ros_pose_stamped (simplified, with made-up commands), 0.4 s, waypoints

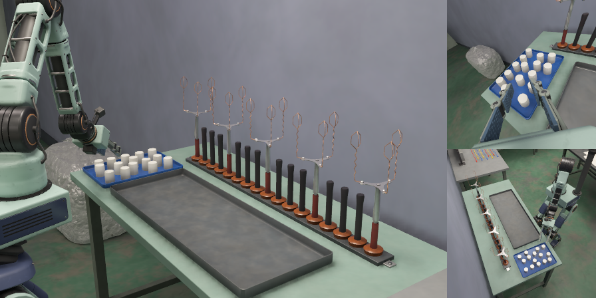R 490 289 121, 69 42 -58, 52 -85 0, 44. Base. Camera -505 -1156 696, 70 64 -32, 67 -74 -2
pose: {position: {x: 0.4903, y: 0.2888, z: 0.1209}, orientation: {x: -0.856, y: -0.241, z: -0.440, w: 0.125}}
gripper: {position: 0.0443}
base: {forward: 0.0000, left: 0.0000, turn_left: 0.000}

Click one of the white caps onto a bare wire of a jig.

pose: {position: {x: 0.4844, y: 0.2986, z: 0.0931}, orientation: {x: -0.857, y: -0.242, z: -0.438, w: 0.125}}
base: {forward: 0.0000, left: 0.0001, turn_left: 0.000}
